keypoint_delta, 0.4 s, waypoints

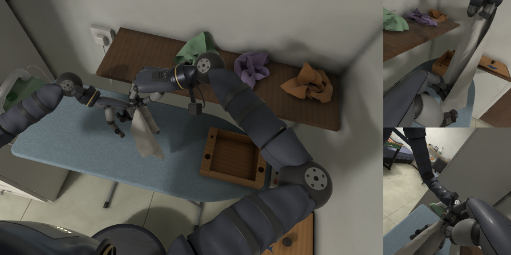R -100 592 383, -37 93 1, -93 -37 4, 0, tips 18 50 123, 25 58 124, 5 45 123, -10 43 56, -22 42 51. L -157 755 380, 35 64 -68, -89 0 -46, 25, tips 15 -27 124, 24 -66 125, 6 -67 125, -10 -40 66, -21 -39 59. Base. Camera 1833, 6 88 47, 100 -7 0

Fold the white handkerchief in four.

R500500500500500500500499500t503535476i495482491m499484488r500500500l501499500 L500500500496500498504500502t500500500i500500500m500500500r500500500l500500500 B500500500
